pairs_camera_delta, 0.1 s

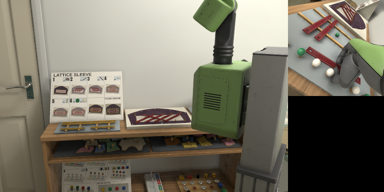R 508 109 1612, 1 96 28, -98 6 -17, 5, tips 17 32 106, 18 61 107, 6 43 69, -10 41 62. Base. Camera 548, 0 -96 -27

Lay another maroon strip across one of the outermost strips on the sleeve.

position x=+1 y=+2 z=+1 rotation rx=+0.0 ry=+0.1 rz=-0.1 grip=-2 thumb thumb_x=+0 thumb_y=+1 thumb_z=-1 index index_x=+0 index_y=-1 index_z=+0 middle middle_x=+0 middle_y=+0 middle_z=-1 ring ring_x=+0 ring_y=+0 ring_z=+0 | base forward=+0 left=+0 turn_left=+0.0
